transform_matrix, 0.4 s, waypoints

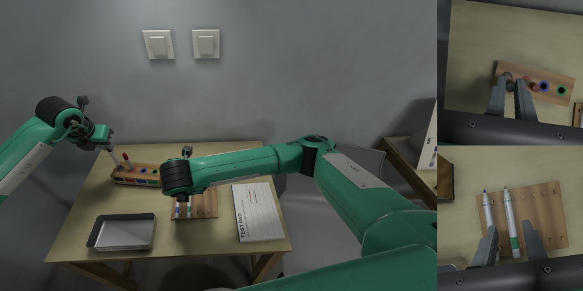R 487 19 846, 38 -5 -92, -14 -99 0, 33. L 657 266 936, 36 -8 -93, -23 -97 0, 12. Base. Head -11 46. Camera 135 -15 1415, 68 -14 -72, -20 -98 0
right matrix: 0.915 -0.144 0.377 0.487 -0.135 -0.990 -0.050 0.019 0.380 -0.005 -0.925 0.846; gripper: 0.033
left matrix: 0.904 -0.226 0.363 0.657 -0.210 -0.974 -0.084 0.266 0.373 0.000 -0.928 0.936; gripper: 0.012
base: 0.000 0.000 0.000
head: -0.201 0.800

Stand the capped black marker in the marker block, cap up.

right matrix: 0.915 -0.144 0.376 0.486 -0.135 -0.990 -0.050 0.019 0.380 -0.004 -0.925 0.846
left matrix: 0.904 -0.226 0.362 0.657 -0.210 -0.974 -0.084 0.266 0.372 0.000 -0.928 0.898; gripper: 0.027
